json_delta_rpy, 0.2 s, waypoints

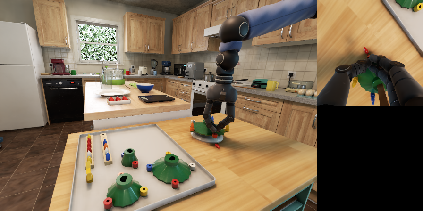R 608 -300 84, 1 2 -100, 92 40 2, 0, tips 0 -8 177, 15 7 178, -15 6 178. Base. Camera 370 261 318, 69 -67 -26, -69 -72 3

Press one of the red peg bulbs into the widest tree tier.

{"arm": {"position": {"x": 0.8, "y": 1.8, "z": -0.3}, "rotation": {"roll": -0.9, "pitch": 0.8, "yaw": 0.0}, "thumb": {"thumb_x": 0.0, "thumb_y": 0.9, "thumb_z": -0.3}, "index": {"index_x": 0.0, "index_y": -0.9, "index_z": -0.2}, "middle": {"middle_x": 0.0, "middle_y": -1.0, "middle_z": -0.3}}}
